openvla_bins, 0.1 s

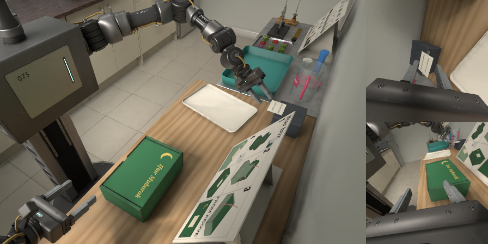R -277 188 629, 48 -39 79, 87 35 -35, 80. L 326 -95 950, 66 73 17, -54 31 78, 42. Base. Camera 724, 0 -71 -71

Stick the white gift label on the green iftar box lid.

128 128 128 128 128 128 186 129 129 129 128 128 128 98 128 128 128
